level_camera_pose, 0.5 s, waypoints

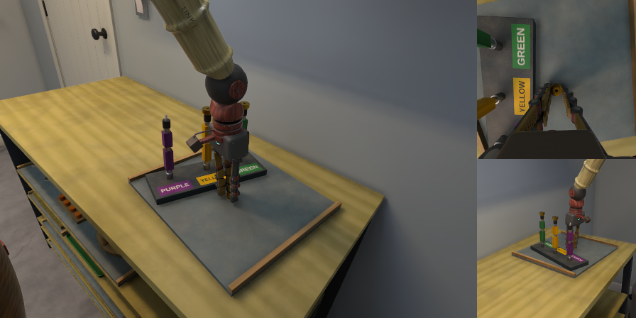R 14 457 554, 8 100 4, 56 -1 -83, 26. Base. Camera 496, 4 54 84, 100 -8 0
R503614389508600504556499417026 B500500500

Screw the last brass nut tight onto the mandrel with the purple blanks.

R506608386491600496541500409022
